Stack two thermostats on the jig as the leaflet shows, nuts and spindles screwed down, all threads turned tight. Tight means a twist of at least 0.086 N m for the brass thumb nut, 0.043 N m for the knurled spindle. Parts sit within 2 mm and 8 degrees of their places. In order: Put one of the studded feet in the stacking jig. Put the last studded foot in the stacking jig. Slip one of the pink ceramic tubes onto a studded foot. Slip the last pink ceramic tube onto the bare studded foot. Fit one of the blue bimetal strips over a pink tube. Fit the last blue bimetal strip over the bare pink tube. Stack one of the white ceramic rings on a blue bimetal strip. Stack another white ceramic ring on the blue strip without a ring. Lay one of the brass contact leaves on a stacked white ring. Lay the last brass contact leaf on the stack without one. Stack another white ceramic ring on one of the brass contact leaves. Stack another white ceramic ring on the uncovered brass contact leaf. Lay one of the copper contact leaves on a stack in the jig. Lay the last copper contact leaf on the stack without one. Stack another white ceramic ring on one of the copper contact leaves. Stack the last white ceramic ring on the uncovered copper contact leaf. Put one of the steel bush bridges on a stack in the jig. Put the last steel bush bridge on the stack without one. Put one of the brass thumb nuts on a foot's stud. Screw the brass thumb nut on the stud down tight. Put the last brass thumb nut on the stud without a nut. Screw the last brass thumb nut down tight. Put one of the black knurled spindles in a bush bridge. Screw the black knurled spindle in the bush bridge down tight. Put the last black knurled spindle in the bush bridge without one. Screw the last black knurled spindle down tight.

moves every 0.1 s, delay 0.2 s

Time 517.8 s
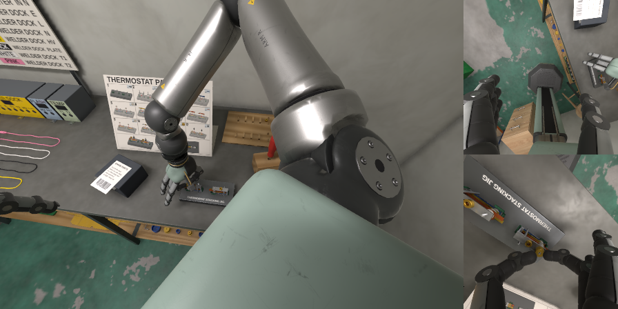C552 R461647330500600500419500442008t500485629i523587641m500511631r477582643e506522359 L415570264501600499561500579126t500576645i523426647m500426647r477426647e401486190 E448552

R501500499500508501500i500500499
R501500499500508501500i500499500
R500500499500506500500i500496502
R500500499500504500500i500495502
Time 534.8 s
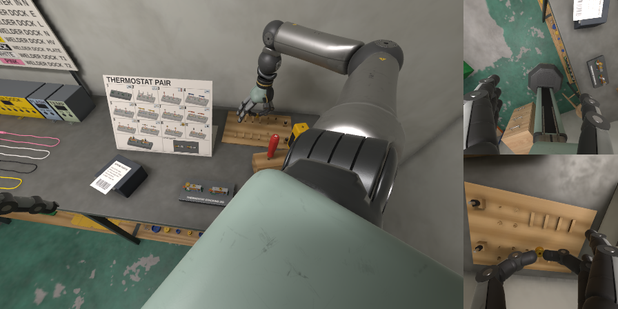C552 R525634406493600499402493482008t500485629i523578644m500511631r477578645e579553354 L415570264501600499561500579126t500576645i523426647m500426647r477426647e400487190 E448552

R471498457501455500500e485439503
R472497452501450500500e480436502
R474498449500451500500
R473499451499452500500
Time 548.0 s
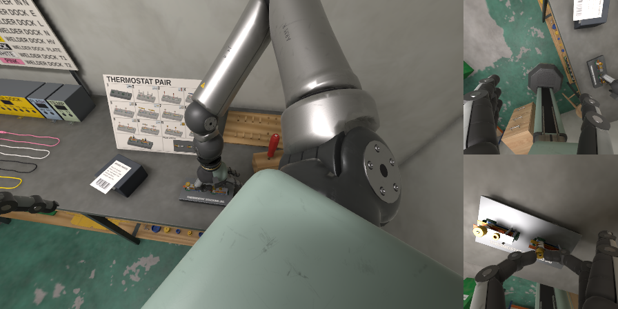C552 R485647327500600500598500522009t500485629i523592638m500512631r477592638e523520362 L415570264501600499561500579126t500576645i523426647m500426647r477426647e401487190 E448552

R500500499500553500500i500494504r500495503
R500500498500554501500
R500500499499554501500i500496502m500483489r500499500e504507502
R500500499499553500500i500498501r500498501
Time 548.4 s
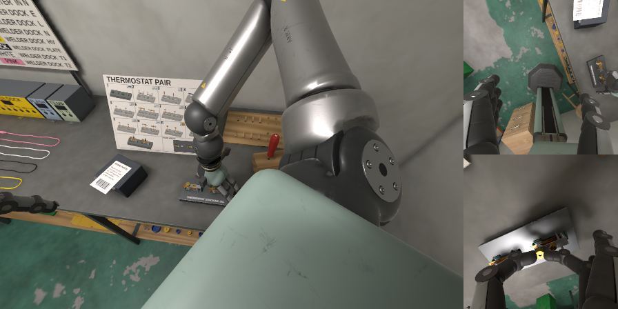C552 R485647327500600500584500446009t500485629i523587641m500512631r477587641e524522363 L415570264501600499561500579126t500576645i523426647m500426647r477426647e401487190 E448552

R500500499499554500500
R499500499500554500500i500498501r500496502
R499500499500554500500e502506503
R500500500500553501500
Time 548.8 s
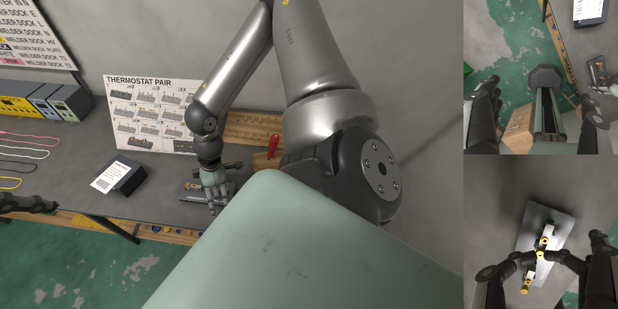C552 R485647327500600500518500402009t500485629i523583643m500512631r477583643e525524363 L415570264501600499561500579126t500576645i523426647m500426647r477426647e401487190 E448552

R500500500500553501500
R500500499499555501500i500499500r500498501
R500500499499550500500
R500500500500535500500i500498501
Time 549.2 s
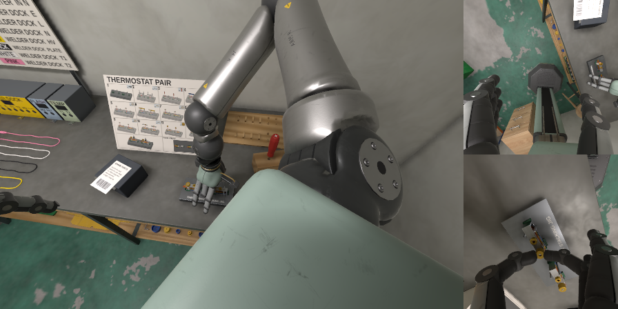C552 R484647327500600501441500419009t500485629i523581644m500512631r477581644e526526364 L415570264501600499561500579126t500576645i523426647m500426647r477426647e401487190 E448552

R500500499500518500500
R500500499500507500500
hold
hold
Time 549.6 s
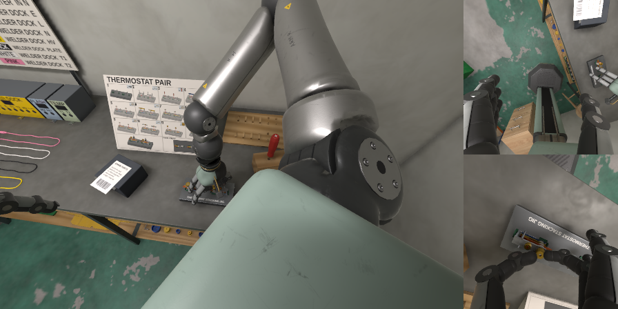C552 R484647327500600500408500461009t500485629i523580645m500512631r477579645e526526364 L415570264501600499561500579126t500576645i523426647m500426647r477426647e401487190 E448552

R500499499t500508496m500487492
Rt500503499m500495498
R500499499500498501500t500499500m500501500
R500499499500495501500
R501499499500490500500t500499500m500501500
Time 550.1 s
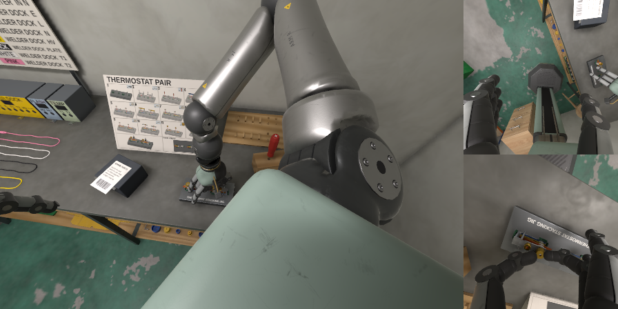C552 R484647327500600500408500462009t500485629i523579645m500512631r477579645e526526364 L415570264501600499561500579126t500576645i523426647m500426647r477426647e401487190 E448552

R501500499500482499500t500498500m500501500
R500500499501468499500t500496500m500503500e498501501
R500499499501454500500m500504500
R501499499501448500500t500498500i500506497m500504500r500506497
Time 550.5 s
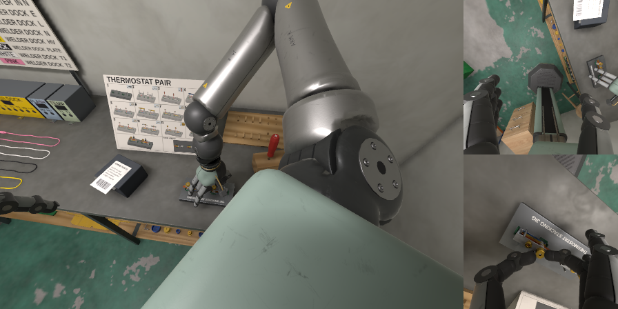C552 R484647327500600500418500443012t500484629i523579645m500513631r477579645e526526364 L415570264501600499561500579126t500576645i523426647m500426647r477426647e401487190 E448552

R501499499501448500500i500513492r500513492
R501499498501447499500i500514492r500514492
R501499499501448499500i500513491r500513491
R501499499500447499500i500511491r500511492e499498499
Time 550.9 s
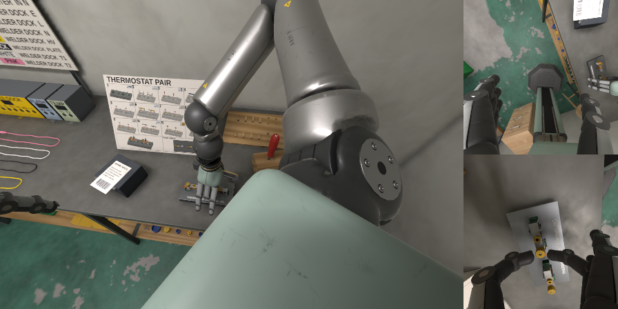C552 R484647327500600500480500402019t500481629i523587640m500517631r477587640e526525364 L415570264501600499561500579126t500576645i523426647m500426647r477426647e401487190 E448552

R501500499500448500500i500507494r500504496
R501500499501446500500i500507494r500504497
R501499499501446500500r500504496
R500499499501448500500r500507494
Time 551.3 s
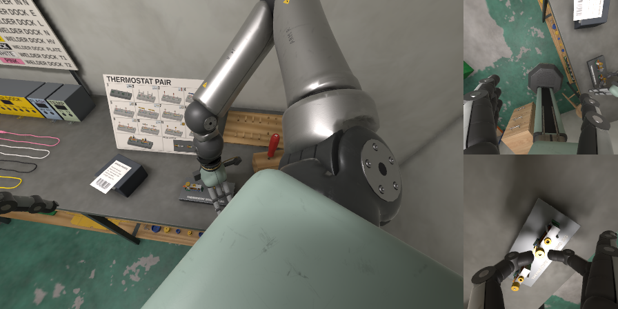C552 R485647327500600500557500418019t500481629i523597634m500517631r477597634e525523363 L415570264501600499561500579126t500576645i523426647m500426647r477426647e401487190 E448552

R500499500501448500500i500504496r500504496
R500499500501447499500r500504496e497498500
R500499500501448499500
R500500499500448500500i500503498
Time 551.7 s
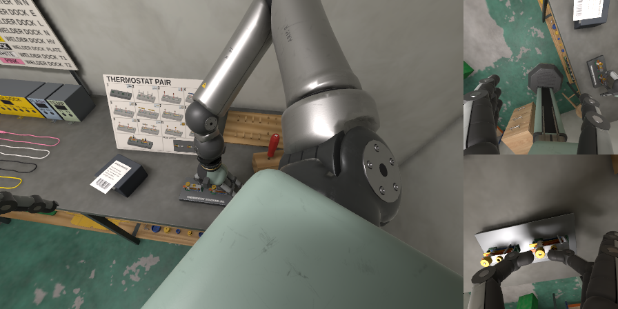C552 R485647327500600500599500483019t500481629i523600632m500517631r477601631e524521362 L415570264501600499561500579126t500576645i523426647m500426647r477426647e401487190 E448552

R500499499500448500500
R501499499501447500500
R501499499501448500500
R500499499501447499500
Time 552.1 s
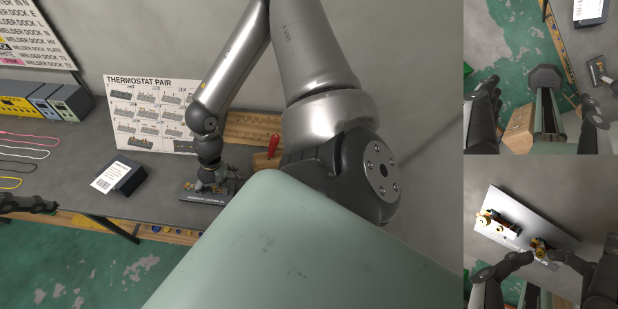C552 R485647327500600500582500558019t500481629i523602630m500517631r477602629e523520362 L415570264501600499561500579126t500576645i523426647m500426647r477426647e401487190 E448552

R500499499501447499500e496498499
R500499499501448500500
R500499499500451500500
R500499499500466500500
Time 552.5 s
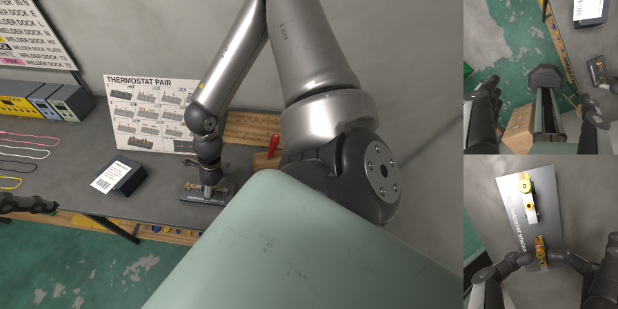C552 R485647327500600501515499599019t500481629i523602629m500517631r477602629e521518361 L415570264501600499561500579126t500576645i523426647m500426647r477426647e401487190 E448552

R500500499500482500500
hold
R501499499500498500500
hold
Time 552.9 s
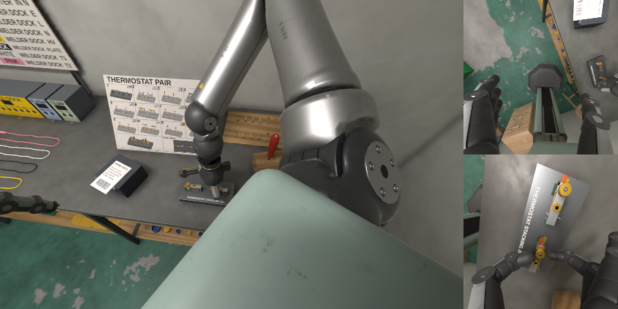C552 R484647327500600500472500596019t500481629i523602629m500517631r477602629e520517360 L415570264501600499561500579126t500576645i523426647m500426647r477426647e401487190 E448552

hold
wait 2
R500500499500501500500t500503500m500496499
R500500499500503500500t500505500m500495499
R500499499500505500500m500495500
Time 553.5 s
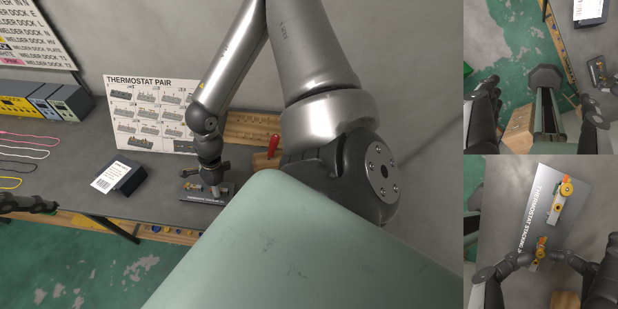C552 R485647327500600500471500596019t500481629i523602629m500517631r477602629e520517360 L415570264501600499561500579126t500576645i523426647m500426647r477426647e401487190 E448552

R501499499500511500500t500504500m500495500
R501499499500527500500t500499500m500499500
R501499499500544500500t500501498i500498502m500495497r500498502
R501500499500553500500i500496504r500497503
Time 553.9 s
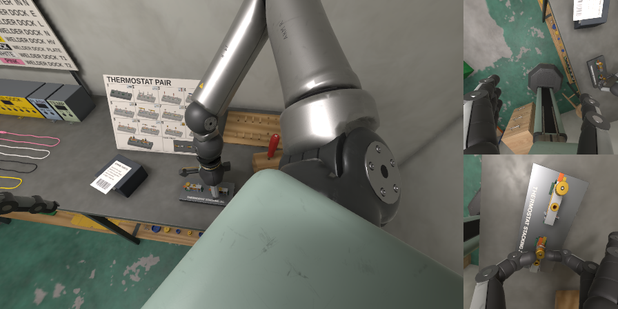C552 R485647327500600500480500598011t500485629i523602629m500513631r477602629e520517360 L415570264501600499561500579126t500576645i523426647m500426647r477426647e401487190 E448552

R501500499500554501500t500503499i500495504m500495498r500496504
R501500499500554501500i500497502r500494505
R500499499499553500500r500496503
R500500499499554500500r500499501e504507503
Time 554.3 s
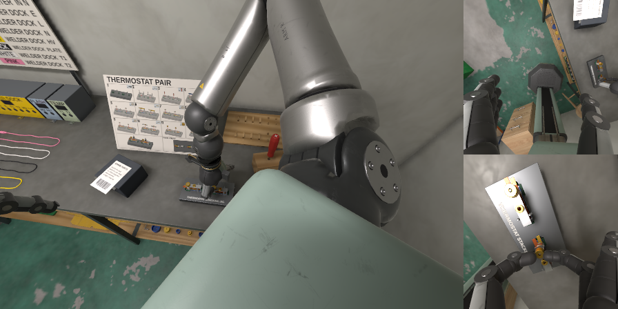C552 R485647327500600500551500586009t500485628i523599633m500511629r477600631e521519361 L415570264501600499561500579126t500576645i523426647m500426647r477426647e401487190 E448552

R500500499500555501500t500503499r500498501
R500500498500554501500
R500500499500553500500i500504497r500499501
R500500499499554500500r500499500
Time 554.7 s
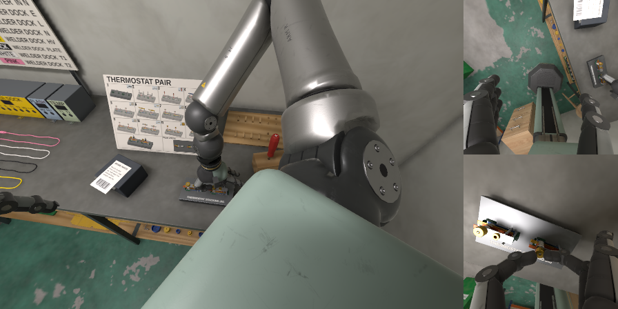C552 R485647327500600500597500522009t500485628i523594637m500511630r477597634e523521362 L415570264501600499561500579126t500576645i523426647m500426647r477426647e401487190 E448552

R500500499499554501500
R500500499500554501500
R500500499500553500500e500506502
R500500499499555500500
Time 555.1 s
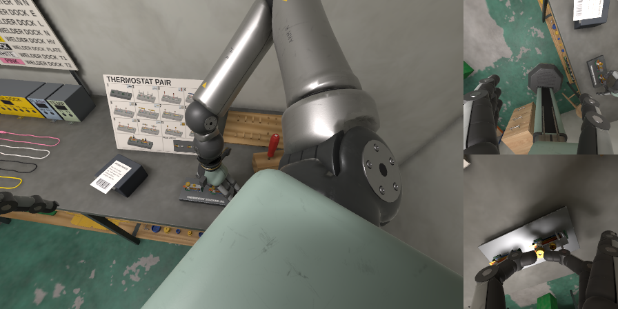C552 R485647327500600500584500445009t500485628i523597634m500512630r477593636e525522363 L415570264501600499561500579126t500576645i523426647m500426647r477426647e401487190 E448552

R500500499499555500500
R500500499500553500500
R500500499500553501500
R500500499500553501500
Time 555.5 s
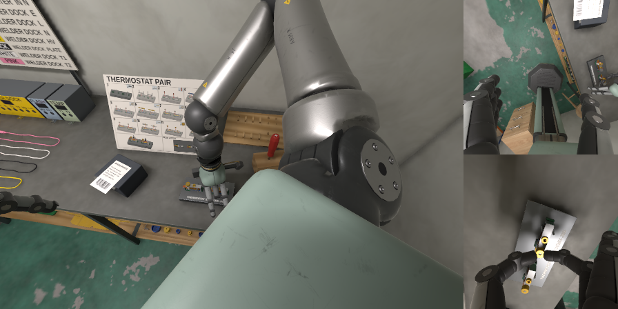C552 R485647327500600500518500402009t500485628i523598634m500511630r477593636e526524363 L415570264501600499561500579126t500576645i523426647m500426647r477426647e401487190 E448552

R500500499499553500500e503507503
R500500500499555500500
R500501500499551501500
R500500499500534501500
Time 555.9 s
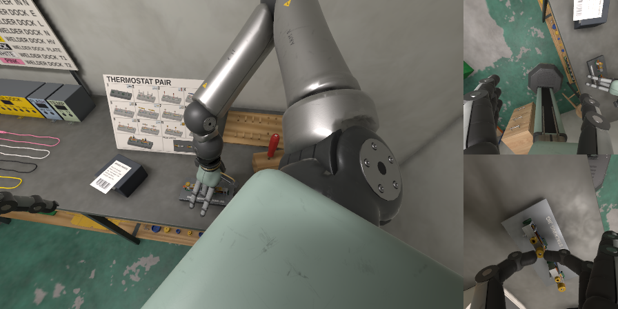C552 R485647327500600500442500419009t500485628i523598634m500511630r477594636e526525364 L415570264501600499561500579126t500576645i523426647m500426647r477426647e401487190 E448552

R501500499500518500500
hold
hold
hold
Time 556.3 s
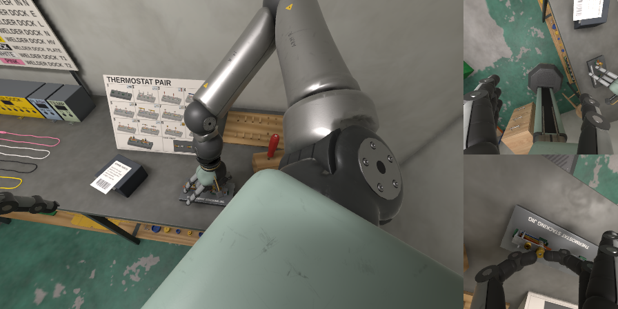C552 R484647327500600500408500461009t500485628i523598634m500512630r477594636e527527364 L415570264501600499561500579126t500576645i523426647m500426647r477426647e401487190 E448552

Rt500502499m500496498
Rt500501500m500499500
R500500499500498500500t500499500m500501500
R500500499500495500500
R501500499501489500500t500498500m500501500
R501499499501482500500t500498500m500502500
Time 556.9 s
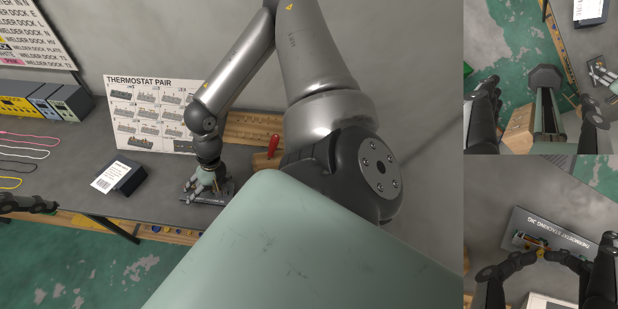C552 R484647327500600500408500460009t500485628i523598634m500512630r477594636e527527364 L415570264501600499561500579126t500576645i523426647m500426647r477426647e401487190 E448552

R500499499500468500500t500496500m500504500
R500499499500454500500t500497500m500504500
R501499499501448500500i500503498r500505497e498499499
R501499498501447500500i500504497m500502500r500506496
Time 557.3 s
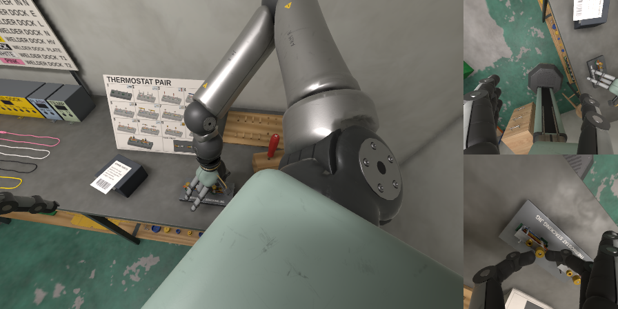C552 R484647327500600500429500430015t500482628i523598634m500515630r477594636e526526364 L415570264501600499561500579126t500576645i523426647m500426647r477426647e401487190 E448552

R501499498501447499500t500499501i500504496r500506496
R501499499501447499500r500504497
R500499499501447500500r500503498e499499499
R500500499500447500500i500502499
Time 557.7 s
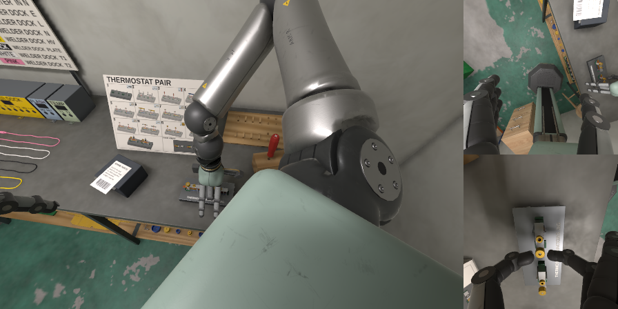C552 R485647327500600501500501400019t500481629i523600631m500517630r477601631e525524363 L415570264501600499561500579126t500576645i523426647m500426647r477426647e401487190 E448552

R501500499500448499500
R501499500501447500500
R501499500501447500500
R501499499501447500500
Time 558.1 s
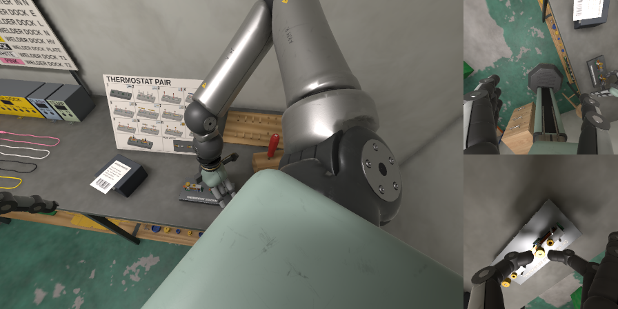C552 R485647327500600500572500430019t500480629i523603629m500517630r477602630e524523363 L415570264501600499561500579126t500576645i523426647m500426647r477426647e401487190 E448552

R500499499501448500500e497498499
R500499499501448499500
R500499500501448499500
R500499500501447500500
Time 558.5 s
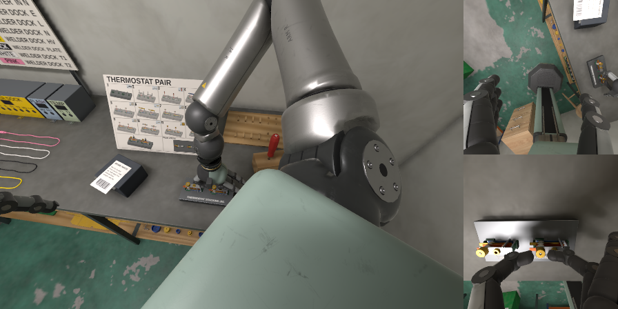C552 R485647327500600500600500502019t500480629i523602629m500517630r477602629e524521362 L415570264501600499561500579126t500576645i523426647m500426647r477426647e401487190 E448552

R500500499500447500500e499499499
R501499499500447499500
R500499499501448500500
R500499499501448500500
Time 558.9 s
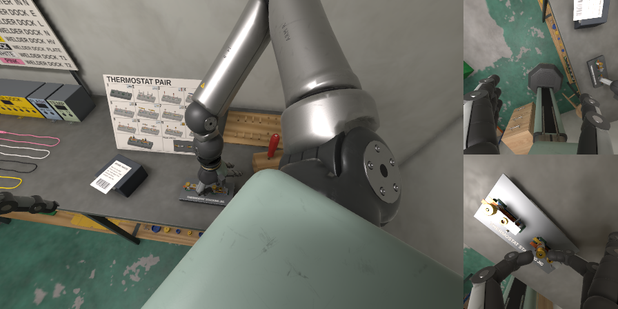C552 R485647327500600500568500574019t500480629i523602629m500517630r477602629e522519362 L415570264501600499561500579126t500576645i523426647m500426647r477426647e401487190 E448552

R500499499501448499500
R500499499500451499500e497499499
R500500499500466500500
R501500499500482500500
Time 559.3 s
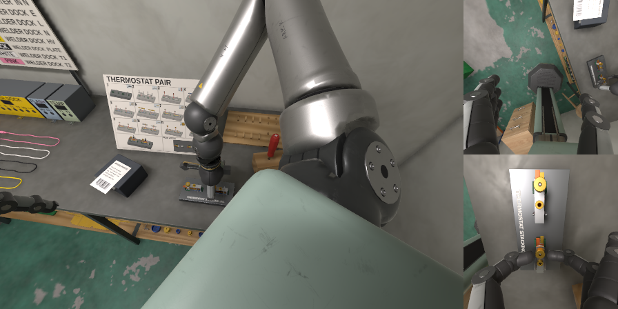C552 R485647328500600501497499600019t500480629i523602629m500517630r477602629e520517360 L415570264501600499561500579126t500576645i523426647m500426647r477426647e401487190 E448552

R501499499500493500500
hold
hold
R501499499500501500500t500502500m500499501
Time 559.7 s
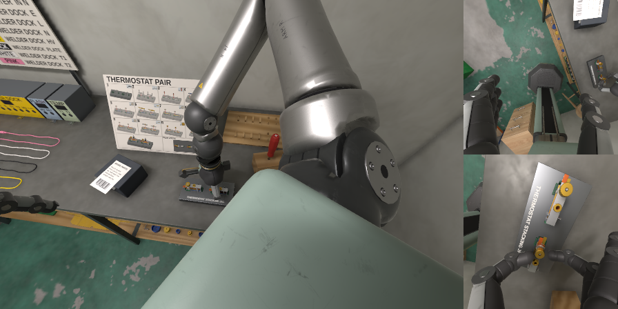C552 R484647328500600500471500596019t500480629i523602629m500517630r477602629e520517360 L415570264501600499561500579126t500576645i523426647m500426647r477426647e401487190 E448552

R501499499500502500500t500505500m500495501
R501500499500505500500t500505500m500495500
R500500499500511500500t500504500m500494500
R500499499500528500500t500504500m500494500
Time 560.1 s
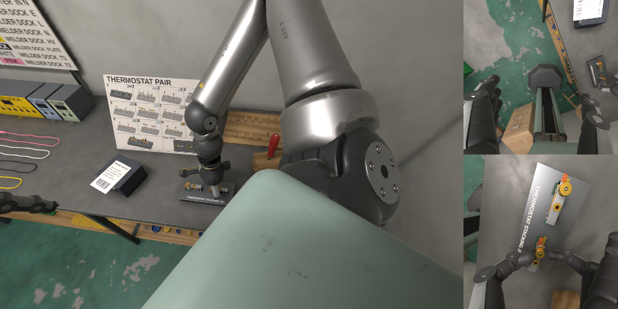C552 R485647327500600500473500596014t500483629i523602629m500515631r477602629e520517360 L415570264501600499561500579126t500576645i523426647m500426647r477426647e401487190 E448552

R501499499500545501500t500500499m500497498
R501500499500552501500t500502498i500497502m500495496r500498502
R501500499499553500500t500504497i500496503m500493496r500496503
R500500499499553500500t500504498i500495504m500494498
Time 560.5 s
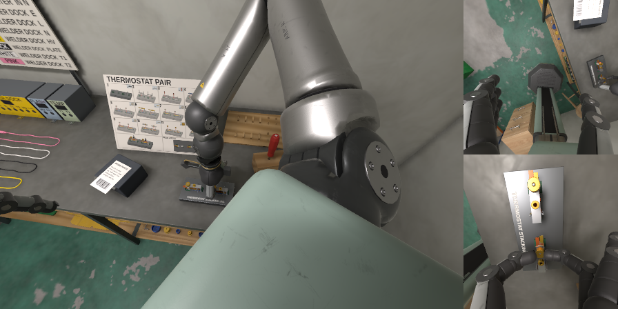C552 R485647328500600500523500597010t500484629i523602629m500512631r477602629e521518361 L415570264501600499561500579126t500576645i523426647m500426647r477426647e401487190 E448552

R500500499500553500500i500496503r500497502
R500499498500554501500i500496503r500496503
R500500498500554501500e503507503
R500500499500554500500
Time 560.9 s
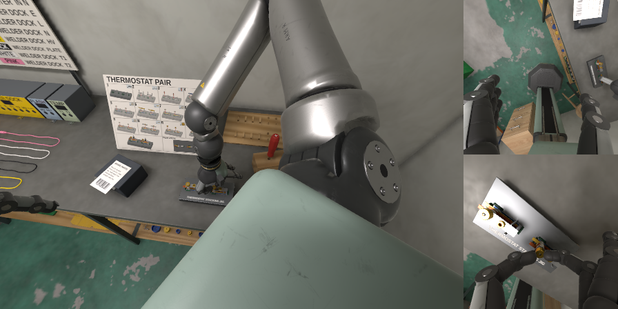C552 R485647327500600500586500551009t500485629i523597634m500512631r477598633e522519361 L415570264501600499561500579126t500576645i523426647m500426647r477426647e401487190 E448552

R500500499499554500500
R500500499499554501500
R500500499500554501500
R500500499500553500500
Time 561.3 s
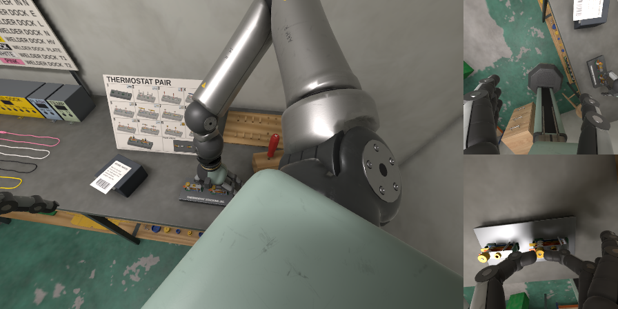C552 R485647327500600500596500473009t500485629i523595635m500512631r477595635e524521362 L415570264501600499561500579126t500576645i523426647m500426647r477426647e401487190 E448552

R500500499500554500500e500506502
R500500499499554500500
R500500499499554501500
R500500499500554501500
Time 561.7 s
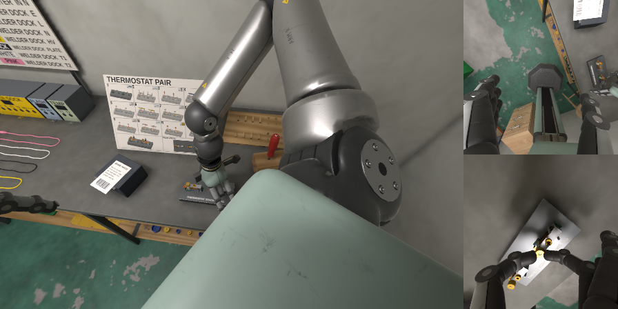C552 R485647327500600501547500412009t500485629i523595635m500512631r477595635e525523363 L415570264501600499561500579126t500576645i523426647m500426647r477426647e401487190 E448552

R500500499500554500500
R500500499499554500500
R500500500499553500500e503506502
R500500500500553501500
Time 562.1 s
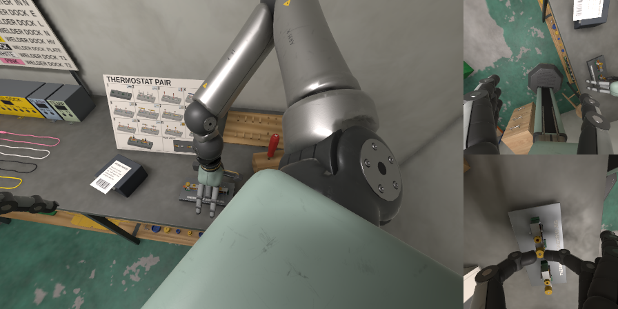C552 R485647327500600500468500405009t500485629i523595635m500512631r477595635e526524364 L415570264501600499561500579126t500576645i523426647m500426647r477426647e401487190 E448552

R500500499500551501500
R500500499499534500500
R500500499499517500500
R501500499500507500500
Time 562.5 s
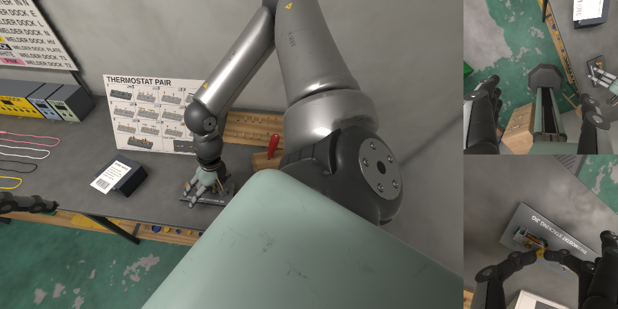C552 R484647327500600500412500453009t500485629i523595635m500512631r477595635e527526364 L415570264501600499561500579126t500576645i523426647m500426647r477426647e401487190 E448552

hold
hold
Rt500502499m500495497
Rt500501500m500498499
R501500499500498500500t500499500m500501500
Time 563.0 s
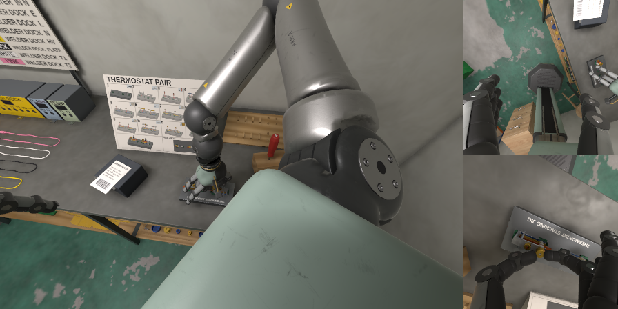C552 R484647327500600500407500462009t500485629i523595635m500512631r477595635e527526364 L415570264501600499561500579126t500576645i523426647m500426647r477426647e401487190 E448552

R501500499500496500500
R500499499500490500500t500498500m500501500
R500499499501482500500t500498500m500501500
R501500499501467500500t500496500m500504500e498501500
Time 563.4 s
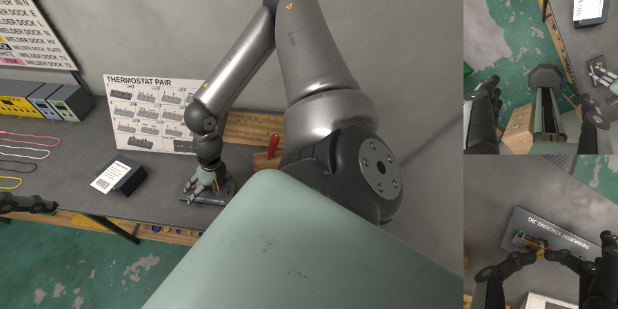C552 R485647327500600500409500458011t500484629i523595635m500513631r477595635e527526364 L415570264501600499561500579126t500576645i523426647m500426647r477426647e401487190 E448552

R501499499500454500500m500504500
R500499499500449500500t500498500i500502498m500504500r500502498
R500499499501449500500i500505496r500505496
R501499499501447500500i500506496r500506495e496498498
